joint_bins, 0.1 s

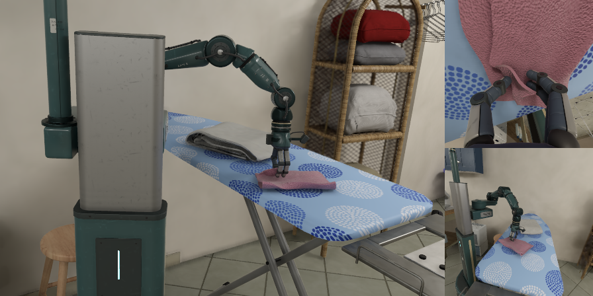R joints 9 87 64 67 -9 47 79, 127 -443 927, -12 -1 -99, -97 -19 12, 22, tips 0 -19 122, 10 18 123, -10 18 123. Torso joints 788. Camera -1167 -163 1385, 95 -8 -29, -6 -100 6

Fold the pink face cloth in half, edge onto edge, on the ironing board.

132 123 130 124 128 130 129 54 128 128 128 128 128 128 128 128 128 128
